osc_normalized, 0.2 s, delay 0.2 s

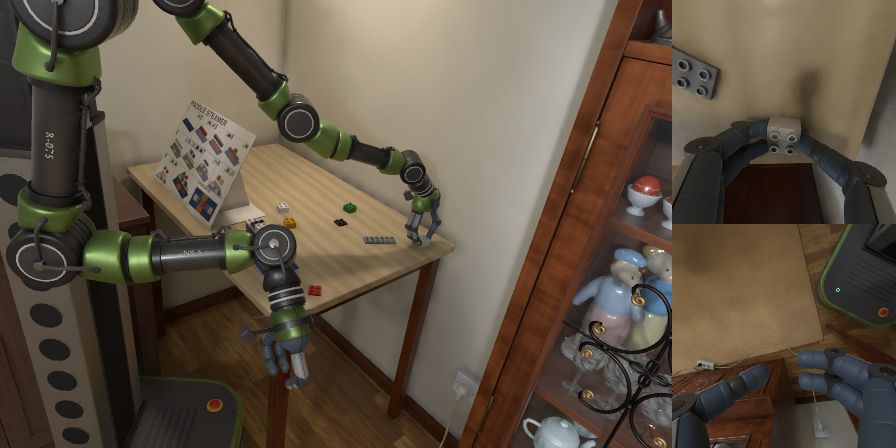R 370 -278 59, -1 -12 -99, -51 86 -10, 25, tips 0 -22 130, 12 20 130, -12 20 130. L 736 331 22, 9 -15 -98, 86 51 0, 26, tips 0 21 144, 12 -22 146, -12 -22 146. Base. Camera 384 -860 698, 7 87 -48, 99 -2 11

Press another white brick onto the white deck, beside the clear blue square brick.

[0.000, 0.000, 0.000, 0.000, 0.000, 0.000, 0.60, 0.000, 0.000, 0.000, 0.000, 0.000, 0.000, 0.000, 0.000, 0.000, -0.001, -0.001, 0.024, 0.000, 0.000, 0.000, 0.83, 0.000, 0.000, 0.000, 0.000, 0.000, 0.000, 0.000, 0.000, 0.000, 0.000, 0.000, 0.000]
